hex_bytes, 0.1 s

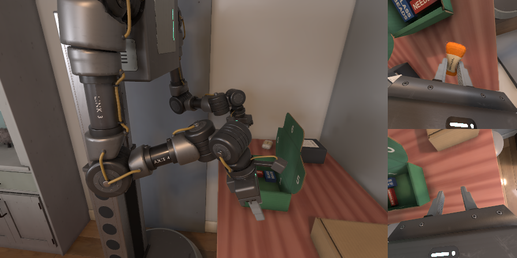R 166 386 405, 41 91 2, -16 10 -98, 40. L 232 415 870, 24 97 -5, -72 21 66, 24. Base. Camera 513, 0 38 92, 100 0 0

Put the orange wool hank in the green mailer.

800800800800800800A1B8BA6D17E18107F2992C83800800800
